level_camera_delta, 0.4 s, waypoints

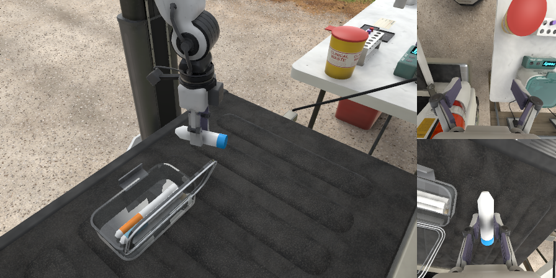R -22 440 511, 1 100 0, 34 0 94, 27. L 529 296 884, 0 100 0, 64 0 76, 96. Camera 528, 0 67 75, 100 1 0

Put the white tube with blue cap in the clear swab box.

R456479446500442501494 L500500499500500500500
